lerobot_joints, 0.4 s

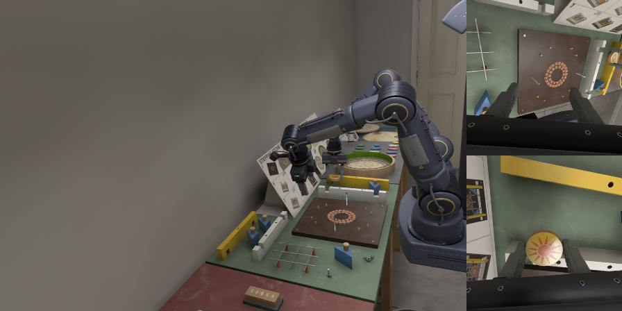R joints -1 33 -10 99 -16 47 82, 474 -258 905, 0 5 -100, -98 -19 -1, 52. L joints 7 19 4 91 7 71 -5, 463 192 1069, 0 -47 -88, 0 -88 47, 76. Torso joints 524. Base. Camera 100 1275 1564, 49 -82 -30, -87 -48 -13
{"right_j1.pos": -1.1, "right_j2.pos": 33.2, "right_j3.pos": -10.1, "right_j4.pos": 99.3, "right_j5.pos": -15.5, "right_j6.pos": 46.6, "right_j7.pos": 82.4, "right_grip.pos": 48, "left_j1.pos": 6.8, "left_j2.pos": 18.8, "left_j3.pos": 4.4, "left_j4.pos": 91.3, "left_j5.pos": 7.0, "left_j6.pos": 70.6, "left_j7.pos": -5.2, "left_grip.pos": 69, "t1.pos": 523.9, "forward.pos": 0.0, "left.pos": 0.0, "turn_left.pos": 0.0}

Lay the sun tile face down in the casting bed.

{"right_j1.pos": 12.0, "right_j2.pos": 27.2, "right_j3.pos": 4.6, "right_j4.pos": 103.1, "right_j5.pos": 12.9, "right_j6.pos": 52.3, "right_j7.pos": 66.9, "right_grip.pos": 39, "left_j1.pos": 11.1, "left_j2.pos": 19.0, "left_j3.pos": 6.4, "left_j4.pos": 95.6, "left_j5.pos": 16.5, "left_j6.pos": 67.9, "left_j7.pos": -11.9, "left_grip.pos": 69, "t1.pos": 523.8, "forward.pos": 0.0, "left.pos": 0.0, "turn_left.pos": 0.0}
